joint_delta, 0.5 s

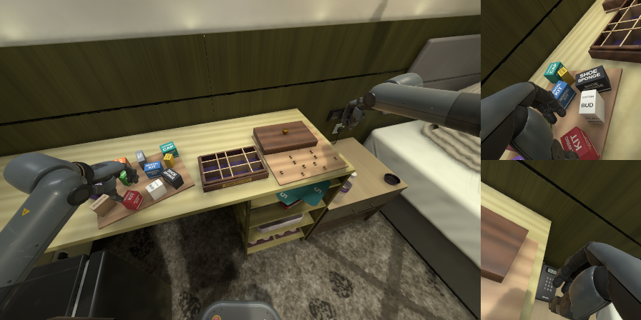R joints 86 72 -99 73 97 -38 21, 728 -423 140, -1 1 -100, 100 0 -1, 13, tips 17 32 124, 25 62 125, 6 62 124, -13 40 66. L joints -19 50 14 138 46 -76 18, 438 363 98, -1 0 -100, -99 10 1, 54, tips 17 -12 124, 27 -82 125, 6 -82 124, -13 -40 67. Torso joints 665. Base. Camera 130 -1 560, 69 1 -73, 2 -100 0

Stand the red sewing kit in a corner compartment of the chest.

R502497500500497498504499t500500500i500500500m500500500r500500500 L497499505500503501496500t500500500i500500500m500500500r500500500 B500500504
